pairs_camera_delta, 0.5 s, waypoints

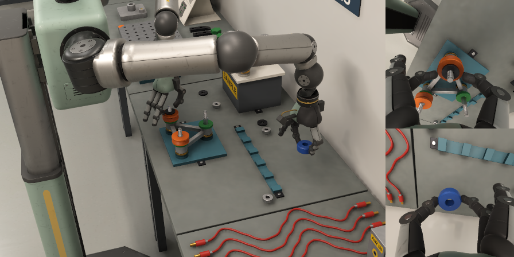R 330 47 1597, 7 82 56, -49 -46 74, 41, tips 0 -31 145, 23 87 140, 0 28 147, -23 85 142. L -78 -61 1835, 6 84 54, 70 -42 58, 43, tips 0 31 129, 23 -88 140, 0 -30 131, -23 -89 139. Base. Camera 1067, -6 -83 -56

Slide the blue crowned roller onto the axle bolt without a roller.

R: position x=-92 y=-60 z=+44 rotation rx=+0.0 ry=-1.7 rz=-0.8 grip=-14 thumb thumb_x=+0 thumb_y=+13 thumb_z=-3 index index_x=+0 index_y=-9 index_z=+5 middle middle_x=+0 middle_y=-18 middle_z=-5 ring ring_x=+0 ring_y=-3 ring_z=+2 | L: position x=+18 y=-56 z=+10 rotation rx=+0.1 ry=+0.0 rz=-0.2 grip=+2 thumb thumb_x=+0 thumb_y=+2 thumb_z=+0 index index_x=+0 index_y=-11 index_z=-8 middle middle_x=+0 middle_y=-1 middle_z=+0 ring ring_x=+0 ring_y=-13 ring_z=-9 | base forward=+0 left=+0 turn_left=+0.0
